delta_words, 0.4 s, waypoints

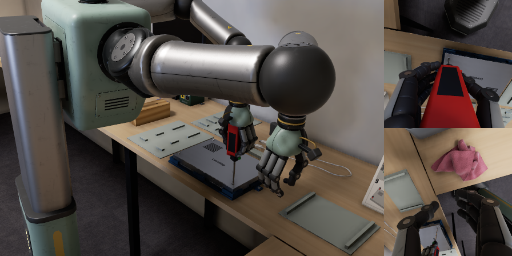R 223 500 786, 0 100 -1, -87 0 -50, 36, tips 0 -28 145, 23 26 146, 0 26 147, -23 26 147. L 152 580 1105, 1 100 -1, -74 2 67, 35, tips 0 28 145, 23 -23 146, 0 -25 145, -23 -21 146. Base. Camera 1532, 1 42 91, 100 -2 0

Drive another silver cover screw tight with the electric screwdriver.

R right 0 close 1t500500500i500500500m500500500r500500500 L down 6 tipaway 0 close 15t500463483i500521493m500526488r500519492
